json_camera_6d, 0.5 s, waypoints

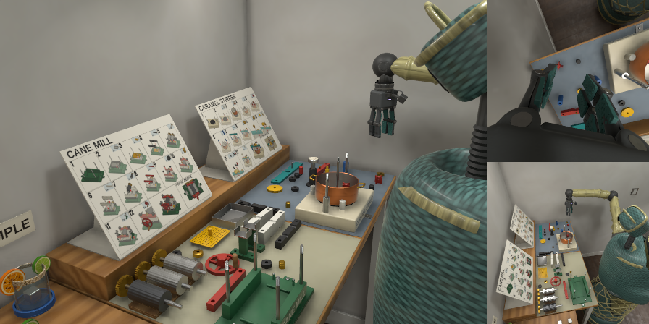R 500 -114 1480, 5 94 33, -90 18 -39, 48. Base. Camera 632, -3 -94 -34
{"arm": {"position": [0.500, -0.114, 1.480], "rotation": [0.426, 0.280, -0.860, -0.903, 0.183, -0.388], "gripper": 0.048}, "base": [0.000, 0.000, 0.000]}

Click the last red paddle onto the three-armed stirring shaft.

{"arm": {"position": [0.524, -0.023, 1.537], "rotation": [0.520, 0.215, -0.827, -0.851, 0.208, -0.482], "gripper": 0.048}, "base": [0.000, 0.000, 0.000]}
